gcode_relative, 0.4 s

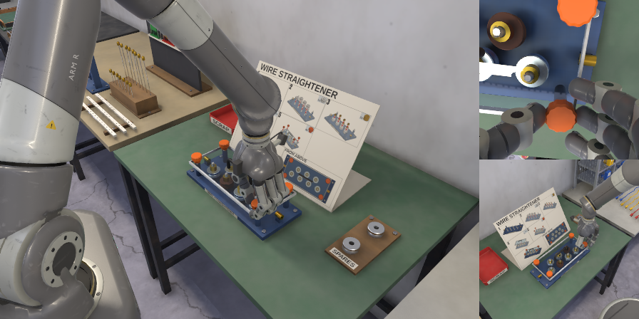R 502 160 93, 0 -1 -100, 25 -97 0, 27, tips 0 -24 175, 30 18 176, 0 26 178, -30 18 176. Base. Camera 161 -420 725, 37 71 -60, 87 -48 -4

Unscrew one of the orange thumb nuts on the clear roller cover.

G91 G1 X0.0 Y-0.4 Z-0.2 A0.2 B0.1 C51.6 S11.8
M100 (index) 0.0 -1.3 -0.1
M100 (middle) 0.0 -1.1 -0.8
